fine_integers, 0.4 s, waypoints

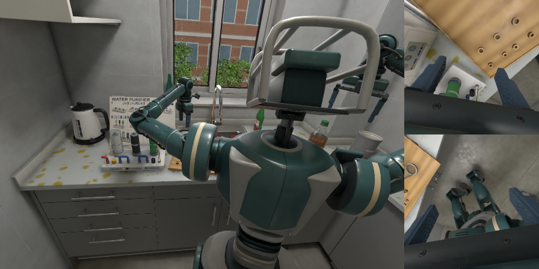R 281 -249 459, 0 0 -100, -48 -88 0, 110. L 470 403 219, 0 1 -100, -73 -68 -1, 76. Base. Camera -428 116 686, 85 17 -50, 24 -97 7
28089,-24877,45943,-30408,7756,-62,11000,47046,40263,21895,-28681,12508,3,7579,0,0,0

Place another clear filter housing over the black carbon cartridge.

28091,-24889,45948,-30405,7754,-51,11000,52682,29244,20599,-30766,5753,31,7579,3,0,0
